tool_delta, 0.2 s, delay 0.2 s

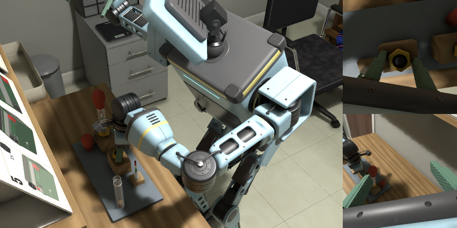R -280 630 1222, -33 42 -84, -90 -42 15, 110. L -181 1020 926, -20 98 -3, -15 0 99, 50. Base. Camera 1111, 0 67 74, 100 0 0

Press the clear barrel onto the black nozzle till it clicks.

L499499486500501500502
